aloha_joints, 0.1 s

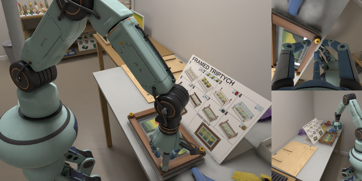R joints 51 33 99 9 43 126, 310 -406 911, 1 -1 -100, -100 7 -1, 38, tips 0 -27 146, 23 13 146, -23 13 147. Torso joints 275. Base. Camera 63 -712 1478, 34 73 -59, 91 -42 -1
[0.893, 0.581, 1.727, 0.159, 0.743, 2.206, 0.27, 0.000, -0.027, 0.146, 0.023, 0.013, 0.146, -0.023, 0.013, 0.147, 0.275, 0.000, 0.000, 0.000]

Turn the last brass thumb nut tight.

[0.891, 0.500, 1.743, 0.148, 0.809, 2.223, 0.52, 0.000, -0.046, 0.146, 0.040, 0.023, 0.146, -0.039, 0.022, 0.147, 0.275, 0.000, 0.000, 0.000]
